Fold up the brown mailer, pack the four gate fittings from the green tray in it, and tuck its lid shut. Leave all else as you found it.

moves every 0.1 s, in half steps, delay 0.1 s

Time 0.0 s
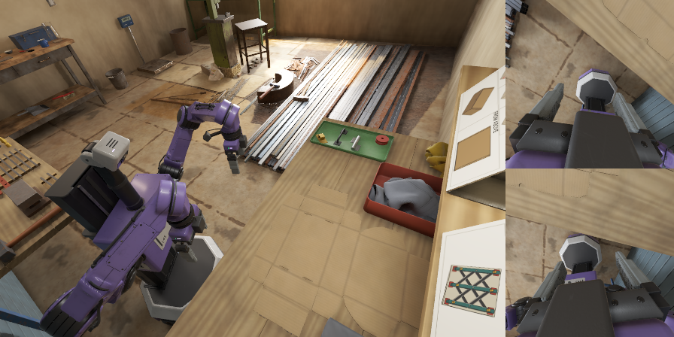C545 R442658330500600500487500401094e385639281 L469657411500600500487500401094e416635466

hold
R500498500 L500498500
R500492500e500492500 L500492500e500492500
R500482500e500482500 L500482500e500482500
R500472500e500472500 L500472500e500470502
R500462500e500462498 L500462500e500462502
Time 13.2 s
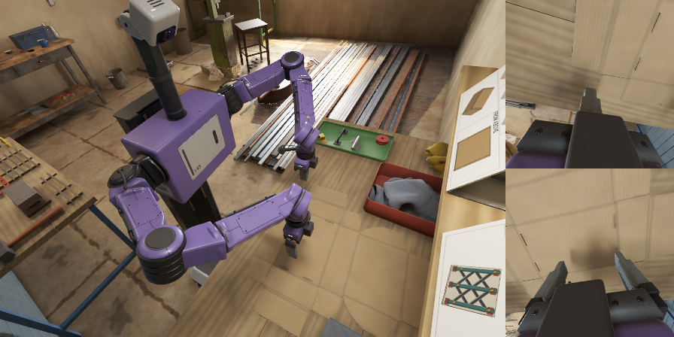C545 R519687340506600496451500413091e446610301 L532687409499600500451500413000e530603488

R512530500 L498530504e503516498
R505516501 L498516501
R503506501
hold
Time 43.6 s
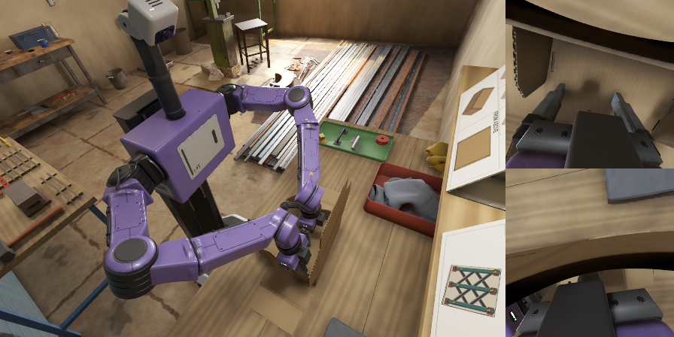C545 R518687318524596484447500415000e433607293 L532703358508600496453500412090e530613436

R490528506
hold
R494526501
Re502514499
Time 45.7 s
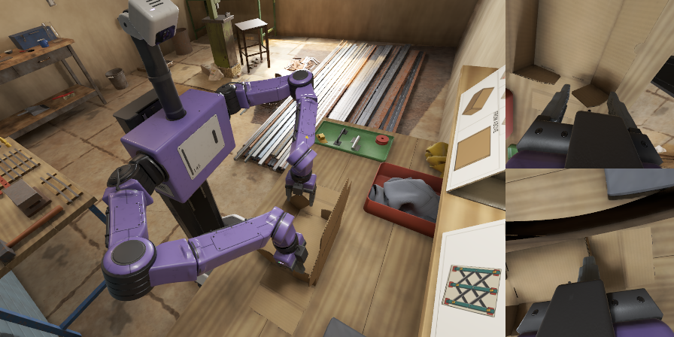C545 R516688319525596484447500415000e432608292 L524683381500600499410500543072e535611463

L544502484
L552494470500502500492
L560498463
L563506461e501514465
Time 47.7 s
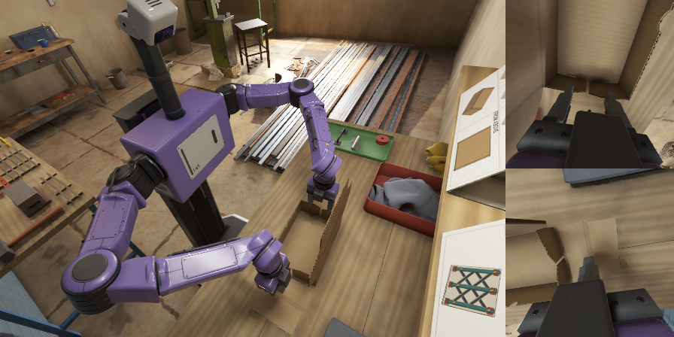C545 R498686304512599493447500415000e414609287 L542687375499600500415499553060e535616457

R413552437509500516500
R425550446507500512500
R446542457506500510500
R464530470
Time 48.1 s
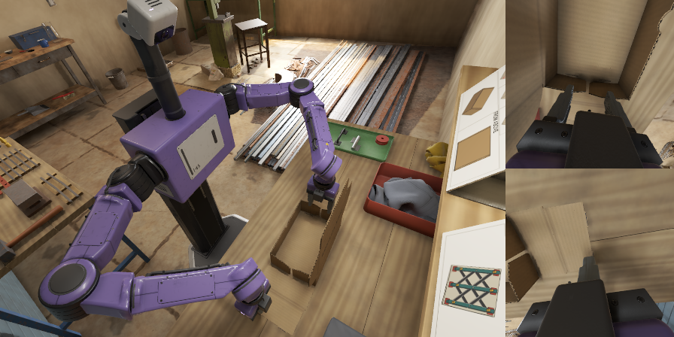C545 R484692295504600498447500415000e402612285 L542687375499600500415499553060e535616457

R483518482
R494512490
hold
hold
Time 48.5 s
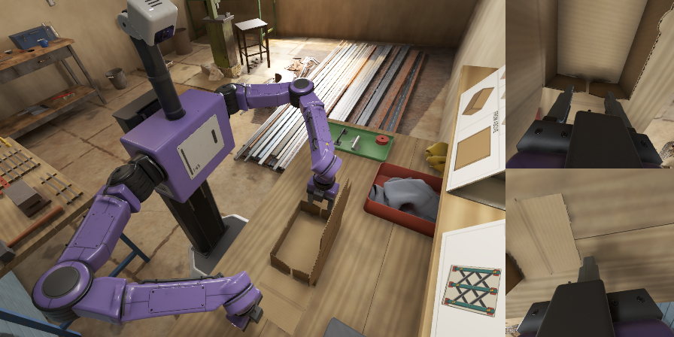C545 R477697291501600500447500415000e399614285 L542687375499600500415499553060e535616457

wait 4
R507502496
hold
hold
hold
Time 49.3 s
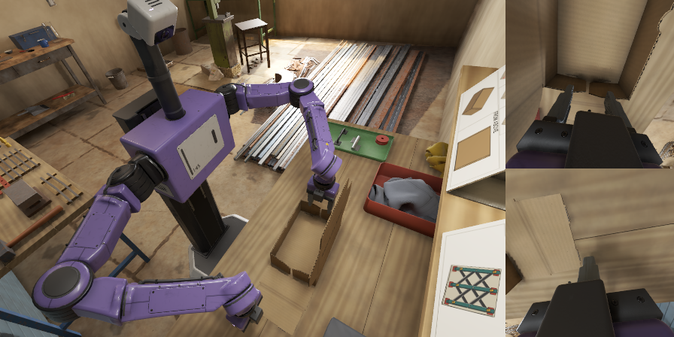C545 R477697290501600500447500415000e399614285 L542687375499600500415499553060e535616457

R512524500501500502500
R517542502
R516548504
R514540504
R510526501
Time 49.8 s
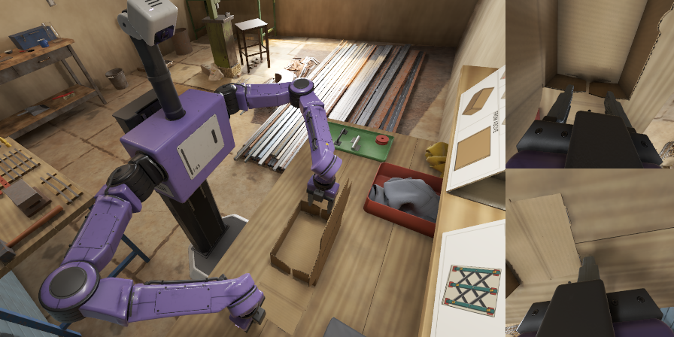C545 R479701291500600500447500415000e402614285 L542687375499600500415499553060e535616457

R508520502
R509514504
R509510504
R510508506
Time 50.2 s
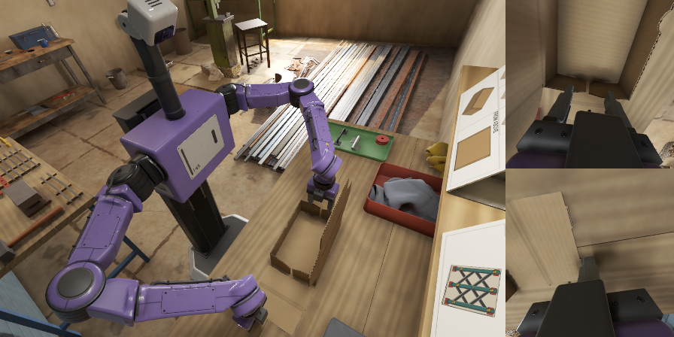C545 R479704292500600500447500415000e404615285 L542687375499600500415499553060e535616457

R510506506
R510502506
R509494504e500502500
R510480506e493500500
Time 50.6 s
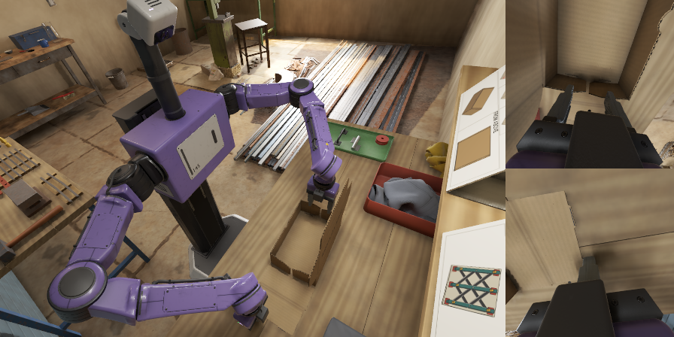C545 R480704292500600500447500415000e405615285 L542687375499600500415499553060e535616457

R510466510506498499500
R515458514517498490500
R518456520529500483500
R522456526540500477500
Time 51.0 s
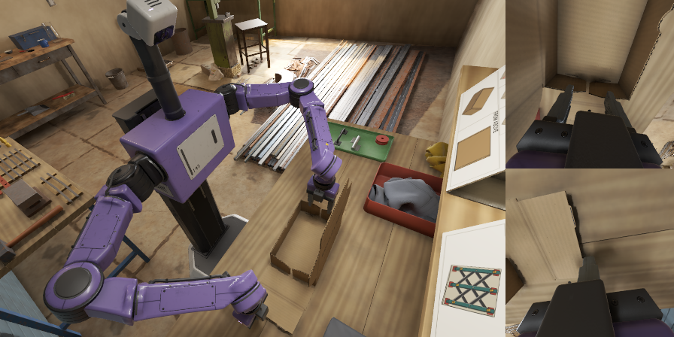C545 R480700293501600502448502415000e403615285 L542687375499600500416499554060e535616457

R526460533543500475500
R531466542542500473500
R538476550539500475500
R543492558529500483500
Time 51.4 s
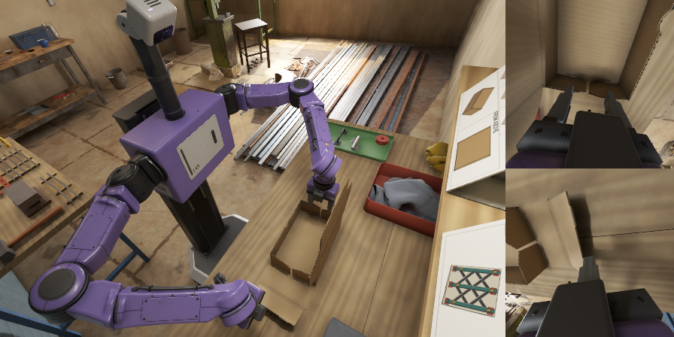C545 R483692297514596523449527418000e396615285 L542687375499600500416499554060e535616457

R543506558519500489500
R534532547
R524554530e527518498
R513568515e522524499
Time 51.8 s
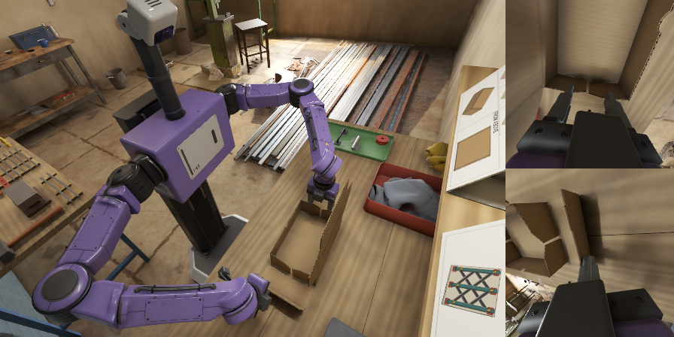C545 R489692306521591535452541422000e398616285 L542687375499600500415499553060e535616457

R508564507
R506536503
R509502504498500504500
R514470513489500509500
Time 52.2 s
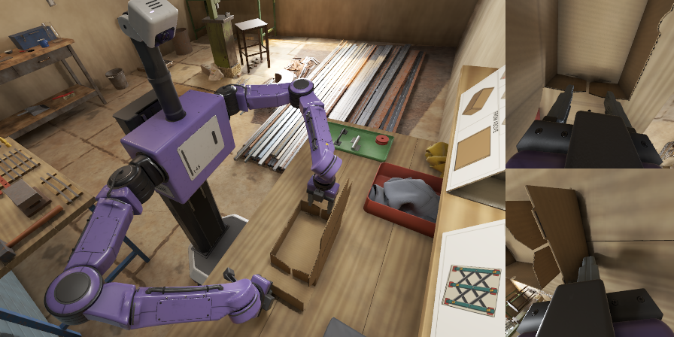C545 R490700308522591535452542423000e401619285 L542687375499600500415499553060e535617457

R519448521482498513500
R525434532472498519500
R529430539466500522520e562450508
R534438547462500522500
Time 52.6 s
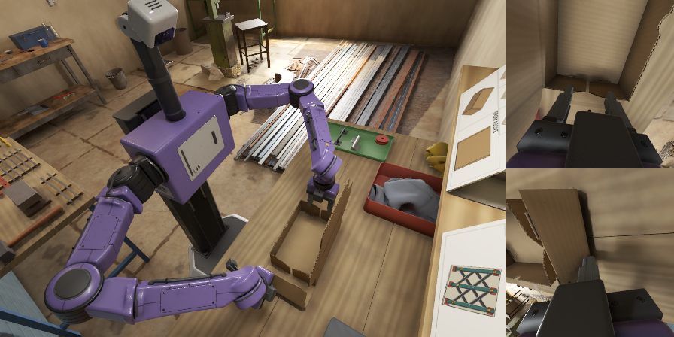C545 R491693311516595528450532419000e405614285 L541687375499600500415499553061e535617457

R537450552462500522530
R542466557467500519500
R541482559473500518527
R543500558
